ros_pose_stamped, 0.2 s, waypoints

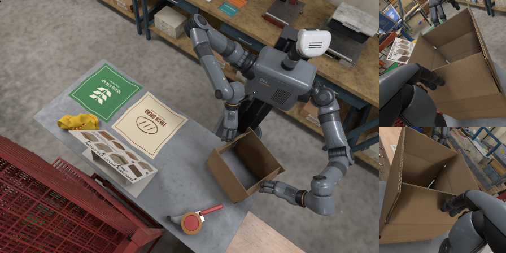R 391 -118 283, -4 -1 -100, 91 42 -4, 96, tips 16 -13 122, 29 102 125, 6 107 124, -18 107 121. L 580 189 286, 0 0 -100, 8 100 0, 96, tips 16 13 122, 29 -102 125, 6 -107 125, -18 -107 121. Base. Camera 921 -151 1299, -40 -13 -91, -45 89 7
right_pose: {position: {x: 0.3908, y: -0.1178, z: 0.2833}, orientation: {x: -0.537, y: -0.843, z: 0.014, w: 0.013}}
right_gripper: {position: 0.0960}
right_thumb: {thumb_x: 0.0165, thumb_y: -0.0127, thumb_z: 0.1219}
right_index: {index_x: 0.0287, index_y: 0.1023, index_z: 0.1247}
right_middle: {middle_x: 0.0056, middle_y: 0.1066, middle_z: 0.1243}
right_ring: {ring_x: -0.0180, ring_y: 0.1070, ring_z: 0.1214}
left_pose: {position: {x: 0.5799, y: 0.1889, z: 0.2857}, orientation: {x: -0.041, y: -0.999, z: 0.001, w: 0.002}}
left_gripper: {position: 0.0960}
left_thumb: {thumb_x: 0.0165, thumb_y: 0.0128, thumb_z: 0.1217}
left_index: {index_x: 0.0286, index_y: -0.1019, index_z: 0.1248}
left_middle: {middle_x: 0.0056, middle_y: -0.1068, middle_z: 0.1248}
left_ring: {ring_x: -0.0180, ring_y: -0.1068, ring_z: 0.1211}
base: {forward: 0.0000, left: 0.0000, turn_left: 0.000}

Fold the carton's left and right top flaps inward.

right_pose: {position: {x: 0.3998, y: -0.1014, z: 0.2761}, orientation: {x: -0.536, y: -0.844, z: 0.012, w: 0.014}}
right_thumb: {thumb_x: 0.0166, thumb_y: -0.0130, thumb_z: 0.1218}
right_index: {index_x: 0.0292, index_y: 0.1073, index_z: 0.1230}
right_middle: {middle_x: 0.0056, middle_y: 0.1067, middle_z: 0.1242}
right_ring: {ring_x: -0.0184, ring_y: 0.1069, ring_z: 0.1214}
left_pose: {position: {x: 0.5708, y: 0.1724, z: 0.2780}, orientation: {x: -0.042, y: -0.999, z: 0.002, w: 0.003}}
left_thumb: {thumb_x: 0.0167, thumb_y: 0.0122, thumb_z: 0.1220}
left_index: {index_x: 0.0287, index_y: -0.1069, index_z: 0.1230}
left_middle: {middle_x: 0.0056, middle_y: -0.1070, middle_z: 0.1248}
left_ring: {ring_x: -0.0180, ring_y: -0.1069, ring_z: 0.1211}
